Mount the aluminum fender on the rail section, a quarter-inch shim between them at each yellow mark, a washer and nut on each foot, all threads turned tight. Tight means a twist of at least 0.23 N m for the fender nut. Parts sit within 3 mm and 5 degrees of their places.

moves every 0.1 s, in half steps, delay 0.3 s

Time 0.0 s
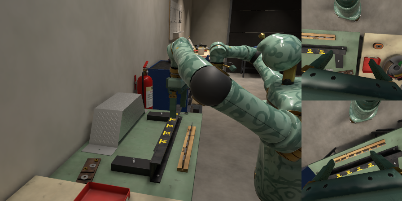C517 R585584549499600500459500409110e649540583 L527575456500600500460500408110e537532386

hold
R503492499 L503492499e507486498
R503476499e495500507 L503476499e518462498
R503460497e491496507 L505458498e526442499
R503454499e494486504 L504452499e525440501
R502458501e496478501 L500458500e520446503
R499470502e496478501 L497468501e512456502
R497486501e495492502 L497486501e506474502
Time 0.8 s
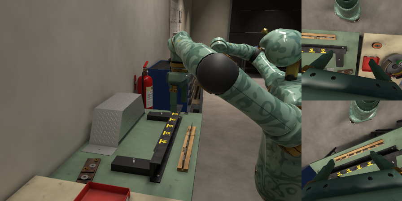C517 R585577549499600500459500409110e647538583 L528567456500600500460500409110e542522386

hold
hold
hold
hold
hold
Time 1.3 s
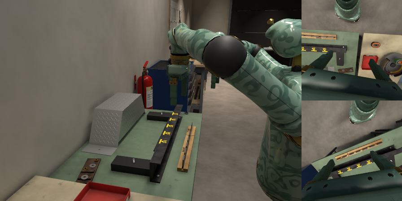C517 R585573550500600500459500409110e646536584 L527564456500600500460500409110e543515386

R499498497
R496500492497502501500
R491500484492506504500
R486500474488508504500e494498498
R481500463483512505500e491494497
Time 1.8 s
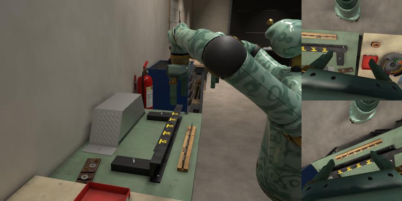C517 R584573549499600499459499409110e646536584 L527563456500600500460500409110e544515386

R475498452478516507500e489494496
R470496442472520507500e486498497
R466492430464526504500e484498496
R462486418457532501500e482496496
R459476408449538499500e482502498
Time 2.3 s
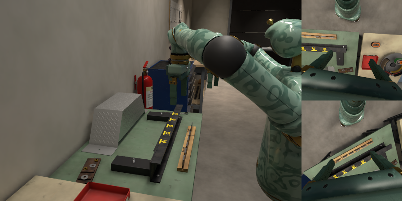C517 R578573538493598483448482417110e643535583 L527563456500600500460500409110e543515386

R455464401441544493500e480502497
R452450397435550487500e477500494
R446436397427556480500e477500494
R439424405421560471500e479500494
R432412418416564461500e473502492
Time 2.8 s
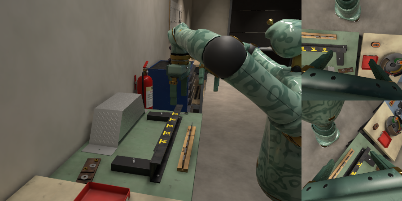C517 R566565513483580443422454458110e637534581 L527563456500600500460500409110e544515386

R426406435412564451500e473504492
R417404455406564442500e473504492
R408410477406564438500e473506492
R403418498403562433500e473508492
R401436519405558433500
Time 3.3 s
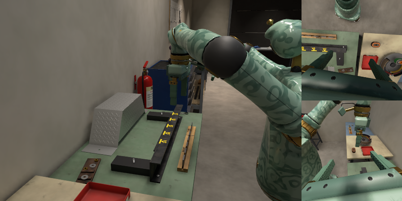C517 R547543494462533414408489537110e630534579 L527563456500600500460500409110e544515386

R401456538406558432500
R407476551408556432500
R414498560411552435500
R425518564418550440500
R436532564424548445500 L500500500
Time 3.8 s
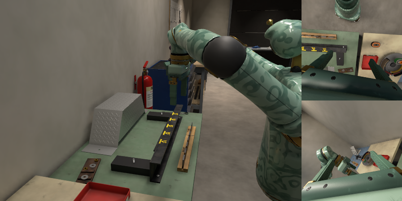C517 R521528500426498433458579544110e623534576 L527563456500600500460500409110e544516386

R448542560432546452500e480504491
R462546552441542457500
R475546546448538462500
R483546541458532470500
R488540532467526475500
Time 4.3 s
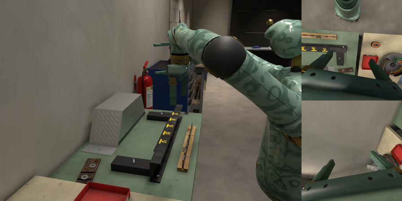C517 R505536516405506470511598486110e617535574 L527563456500600500460500409110e543515386

R494530523476520483500
R497518514485516488500
R500510506492508493500
hold
hold
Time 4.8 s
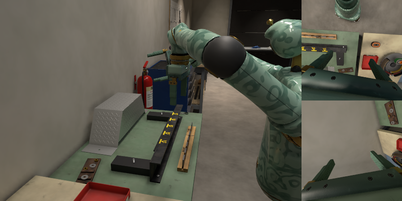C517 R502546524403520488523586454110e614537573 L527563456500600500460500409110e543516386

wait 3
R503496499
hold
R503498499
hold
hold
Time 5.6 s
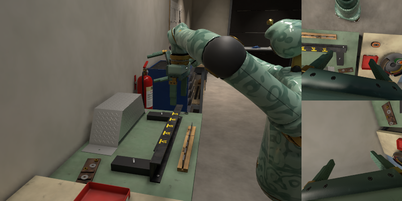C517 R502546524403521488524585453110e614537572 L527563456500600500460500409110e543516386

hold
B501499499
B503499498
B504498497
B506497496
B508496494
B509496493
B511495492
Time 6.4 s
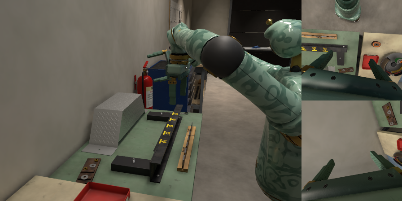C517 R502546526403521489524585453110e614537574 L526563458500600500459500409110e542516389

B512494491
B514493490
B515493489
B516492488
B518491487
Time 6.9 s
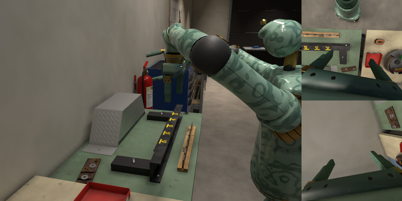C517 R500546535403521492522585452110e614537580 L522563466500600500456500410110e536516397

B519490486
B520490485
B521490484
B522489484
B523489483
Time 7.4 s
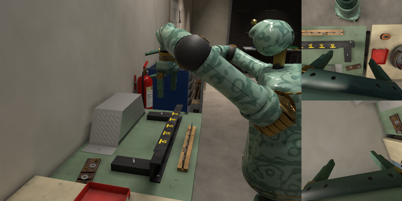C517 R498546550402521496520585451110e614537590 L517563481500600500452500412110e526516411

B524489483
B524488482
B524487482
B525487481
B526488481
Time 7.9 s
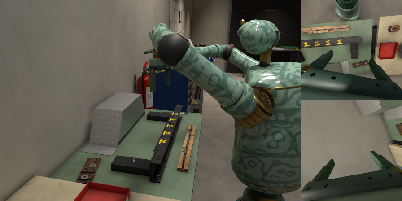C517 R496546570402521503517585450110e614537603 L510563500500600500447500415110e515516430

B526487481
B526487481
B526487481
B526487480
B526487480
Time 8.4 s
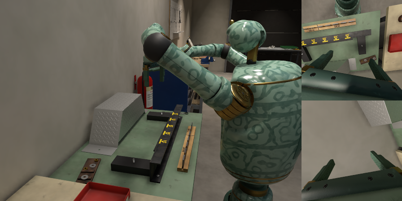C517 R495546593403521510513585449110e616537617 L505563521500600500441500420110e505516452

B526487481
B525488482
B525488481
B524488482
B524488483
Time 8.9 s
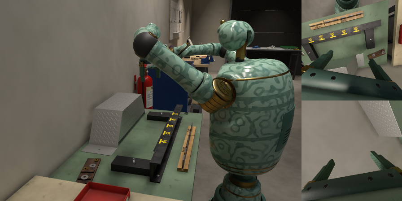C517 R497546616404521517509585448110e619537631 L501563544500600500435500424110e496516474

B523488483
B522489483
B521490484
B520490485
B519491486
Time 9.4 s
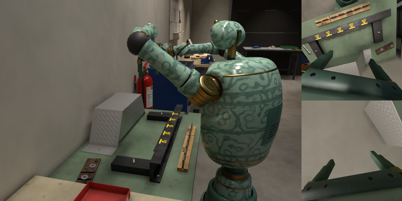C517 R499546637405521523506585448110e622537644 L499563565500600500430500429110e489516495

B518491487
B517492488
B515492489
B514493489
B513494491
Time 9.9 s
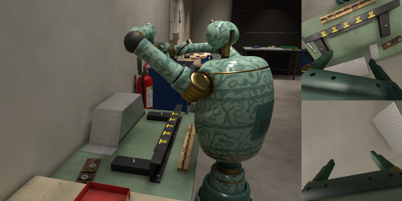C517 R502546653406521528503585447110e625537654 L498563582500600500426500433110e485516512

B511495492
B509495493
B507496494
B506497496
B505498497
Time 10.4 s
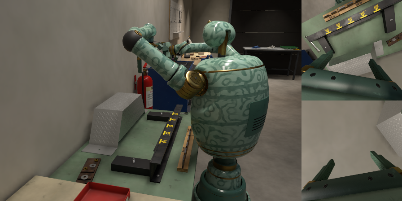C517 R505546664407521532501585447110e628537660 L498563593500600500424500435110e482516523

B503499498
hold
hold
hold
hold
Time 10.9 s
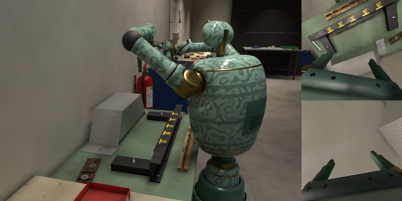C517 R506546669408521533500585447110e628537662 L498563597500600500423500436110e482516527

hold
R501522479495502502500 L476514489507490505460
R501550458489502502500 L449530475516480510460
R497576437482504502500 L426546458523474513460
R497590422478506503500 L413556447525468513460
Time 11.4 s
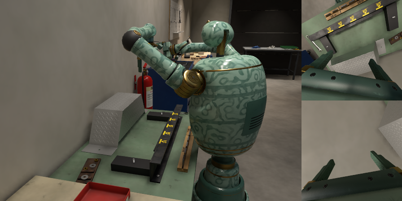C517 R506546668408521533500585447110e628538662 L498564597500600501424500436109e481516525

R499598415475506504500 L411560435524468511460
R501598415476506502500e456562499 L415558429523470508470
R502596413475506499500e450558492 L421556424521472506500
R501596409472506496500e447562489 L425556419519474505500
R504594408471508492500e439562480 L426556418516476504500
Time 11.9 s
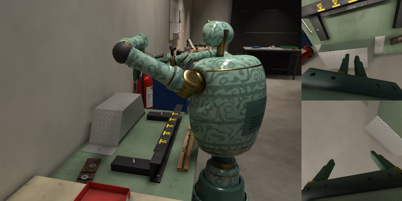C517 R506569649409524533495573432110e619554664 L476578583487597520443509418001e471533499

R505588406469510485500e433552473 L427554420515476501500
R507576405466512471500e427524467 L422556429515474499500
R510564410465512457500 L414562439516472497500
R507554434467510445500 L406564455515468495500
R501546462470508438500 L399566474515466493500
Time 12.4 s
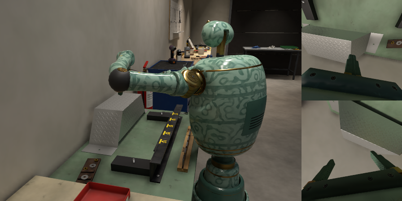C517 R506595625414541531494552415110e602568658 L455593562478592532464523410000e475556472

R498540487471508434500 L394566498516466491500
R498536499471506434500 L396560515514466490500
R497532508473506433500 L415548524511472493500
R496528511477504436500 L437534526508480495500
R498520512480502444500 L467516516505488498500
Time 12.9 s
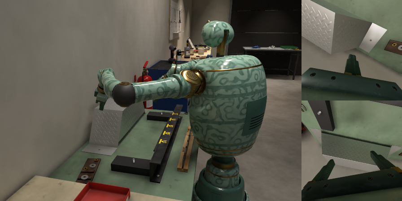C517 R506608613452585519506525403110e587561649 L429611555474589537494537407000e475560472

R498514512483502453500 L489502507
R499506508490502475500
R501502503496502492500
hold
hold
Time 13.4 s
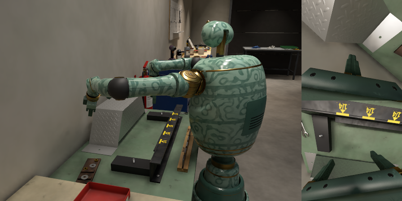C517 R505614615501600500510500401110e574559635 L418618558473588538507542409000e472558478

hold
hold
R501498503 L502498501
hold
hold
R500500500
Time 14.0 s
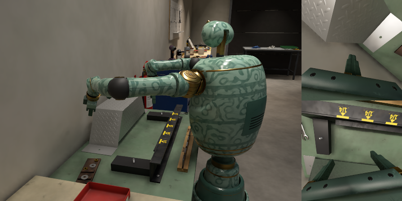C517 R505614616502600500510500400110e574559635 L418618559473588538507542409000e472558478

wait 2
L502498501
Re500500500 Le500512500
Le503520497
hold
Re500500500 L502500501e500518500
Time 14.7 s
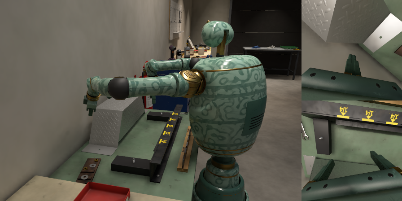C517 R505615616502600500510500400110e574559635 L418617559473588538507542409000e472559478

Le499520502
Le503518499
hold
L503500499501500498500e503518499
Le499520502
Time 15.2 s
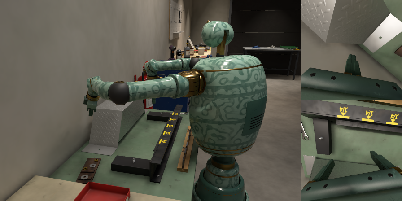C517 R505615616502600500510500400110e574559635 L418618559472588538507541409000e472563478

Le503520499
Le503520499
Le502522501
Le502522501
Le501522503
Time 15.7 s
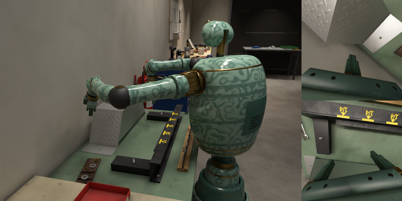C517 R505614616502600500510500400110e574559635 L418618559473588538507541409000e472568478

Le504528501
Le502532505
Le504536508
Le505542510
Le506546513
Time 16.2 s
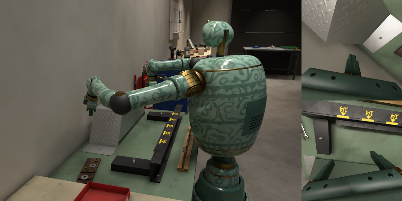C517 R505615616502600500510500400110e574560635 L418617559473588538507541409000e473575478

Le508554520
L500500500e506542517
Le504520508
hold
hold
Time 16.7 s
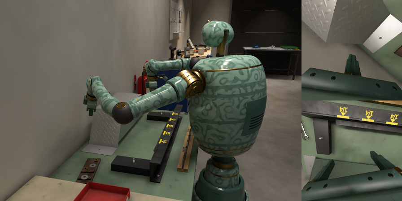C517 R505614616502600500510500400110e574559635 L418618559473588538507541409000e475587482

L496526501514504503500
L490554503528508504500
L487570502537508505500
L484572503538506507500
L485572507531506507500e543578511
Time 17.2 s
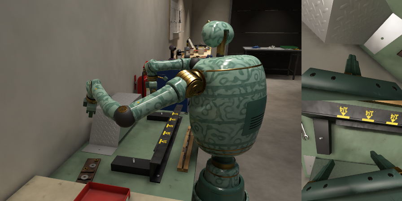C517 R505615616502600500510500400110e574560635 L417623559473584547504550414000e478591479

L484568515523504506500
L487560523515502505500
L489548526508502503500
L494526517
L500508506
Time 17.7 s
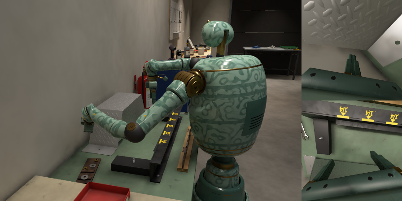C517 R505615616502600500510500400110e574560635 L413642562473568568497570429000e487608483

hold
hold
L494510511
L488520521
L489520524
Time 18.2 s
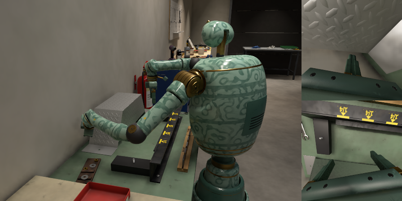C517 R505614616502600500510500400110e574560635 L412646564473567569496571430000e487610486

L493516519
L502512511500498500500
L509508503
L523506496498500499500
L536506488496502494500
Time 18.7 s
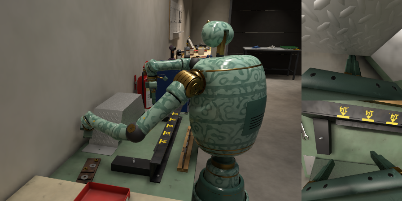C517 R505615616502600500510500400110e574560635 L410651569473567569497571430000e486612493

L554508481493506491500
L563510478490508488500
L568512476487510484500
L570510477485512484500
L571510475486508486500
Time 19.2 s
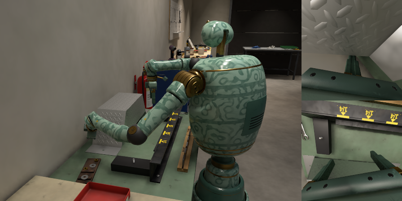C517 R505615616502600500510500400110e574560635 L418652566476571566498568427000e488611485

L570508477488504487500
L570508477489502490500e514486461
L565504479490498492500e518490462
L561502480493494495500
L557500478495492496500
